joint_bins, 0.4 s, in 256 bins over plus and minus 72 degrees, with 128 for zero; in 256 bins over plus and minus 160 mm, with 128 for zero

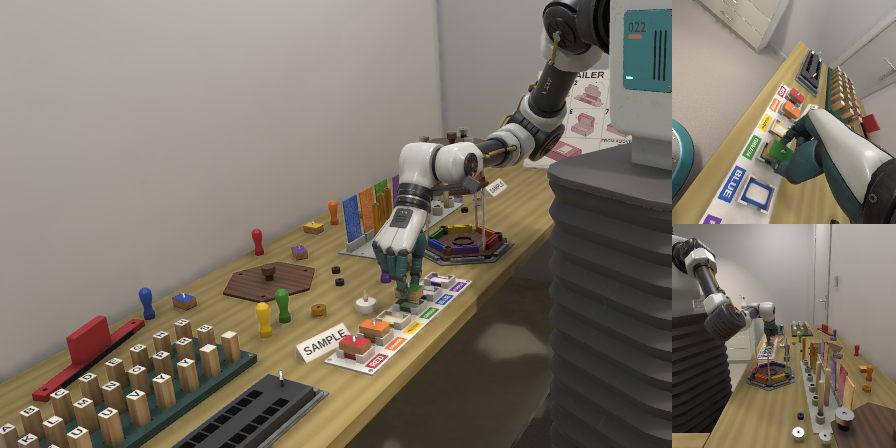R joints -26 42 131 38 -59 -4, 319 -278 50, 0 0 -100, 87 49 0, 11, tips 15 28 124, 16 65 126, 7 45 63, -10 43 56, -22 42 51. Torso joints 385. Base. Camera 871 681 546, -38 -87 -32, -90 43 -10

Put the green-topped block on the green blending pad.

129 122 125 126 127 124 0 128 128 128 128 128 128 128 128 128 128 128 128 128 128 128 128 128 128 128
